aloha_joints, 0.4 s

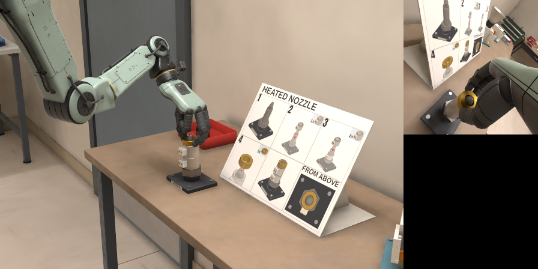R joints -11 17 88 -39 -110 90, 584 -31 989, 0 0 -100, -3 -100 0, 38, tips 21 27 148, 31 84 150, 8 84 150, -13 52 67. Torso joints 824. Camera -535 -1095 1561, 69 63 -34, 67 -74 -1
[-0.186, 0.305, 1.544, -0.674, -1.922, 1.572, 0.33, 0.021, 0.027, 0.148, 0.031, 0.084, 0.150, 0.008, 0.084, 0.150, -0.013, 0.052, 0.067, 0.824]

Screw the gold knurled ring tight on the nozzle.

[-0.188, 0.269, 1.594, -0.676, -1.865, 1.468, 0.35, 0.020, 0.026, 0.149, 0.031, 0.086, 0.150, 0.009, 0.086, 0.150, -0.013, 0.052, 0.067, 0.824]
